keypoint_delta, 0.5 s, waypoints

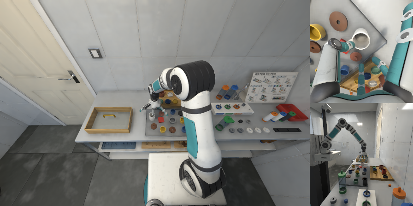R -1 723 517, 0 100 0, 20 0 98, 63, tips 0 -39 147, 113 -36 129, 23 32 147, -23 32 147, -112 -36 129. Base. Camera 820, 0 77 64, 100 0 0

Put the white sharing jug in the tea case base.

R479506477501499503495501495t500500500i499500501m500500500r500500500l500500500 B500500500
